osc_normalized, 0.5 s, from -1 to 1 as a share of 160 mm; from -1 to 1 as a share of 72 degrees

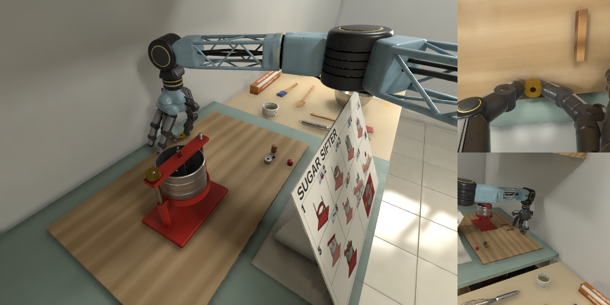R 908 -250 35, 0 0 -100, 23 97 0, 23, tips 0 -25 176, 30 105 171, 0 21 178, -30 103 173. Camera 432 248 510, 38 -67 -64, -87 -50 1

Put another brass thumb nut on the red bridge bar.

[-0.027, 0.094, 0.506, 0.000, -0.002, 0.326, 0.90, 0.000, 0.000, 0.000, 0.000, -0.045, 0.016, 0.000, 0.000, 0.000, 0.000, -0.021, 0.013]
